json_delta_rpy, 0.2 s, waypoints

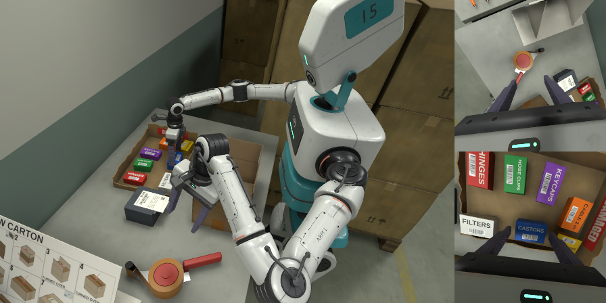R 570 -241 60, 0 0 -100, -6 -100 0, 103. L 445 269 278, 24 0 -97, 85 -49 21, 75. Base. Camera 366 755 911, -2 -78 -62, -99 -5 10

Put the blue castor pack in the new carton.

{"right": {"position": {"x": -0.1, "y": -0.3, "z": -23.0}, "rotation": {"roll": 0.0, "pitch": -0.1, "yaw": -0.4}}, "left": {"position": {"x": -0.1, "y": 0.1, "z": 0.0}}, "base": {"forward": 0.1, "left": 0.0, "turn_left": 0.0}}
